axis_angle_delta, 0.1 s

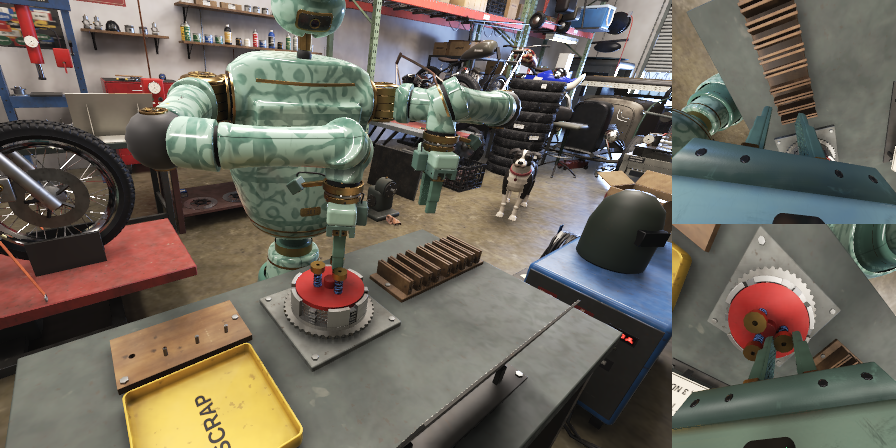R 468 -61 975, 1 0 -100, -91 42 -1, 24. L 416 171 1041, -1 1 -100, 95 -31 -1, 34. Base. Camera 951 -299 1304, -81 39 -43, 40 91 6

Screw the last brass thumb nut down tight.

right position: 0.0 0.0 0.0; rotation: 0.02 -0.02 1.00 5.6; gripper: 0.0
left position: 0.0 0.0 0.0
base: 0.0 0.0 0.0
